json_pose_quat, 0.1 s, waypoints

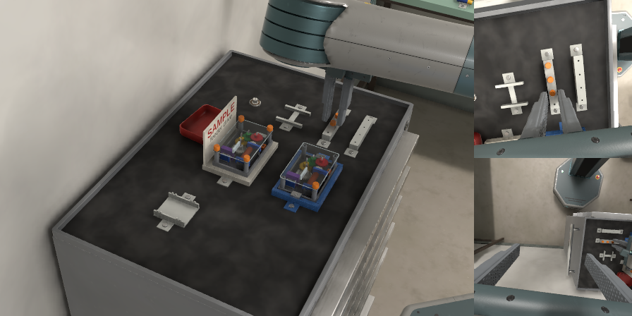R 471 -225 416, 0 0 -100, 0 100 0, 128. L 498 125 42, 0 0 -100, -100 -9 0, 20. Base. Camera 121 1153 858, 38 -65 -66, -85 -53 3
{"right": {"position": [0.471, -0.225, 0.416], "rotation": [0.001, 0.000, -1.000, 0.000], "gripper": 0.128}, "left": {"position": [0.498, 0.125, 0.042], "rotation": [0.001, -0.737, 0.676, 0.001], "gripper": 0.020}, "base": [0.000, 0.000, 0.000]}

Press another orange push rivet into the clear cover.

{"right": {"position": [0.471, -0.226, 0.416]}, "left": {"position": [0.499, 0.125, 0.031], "rotation": [-0.001, -0.736, 0.677, 0.000]}}
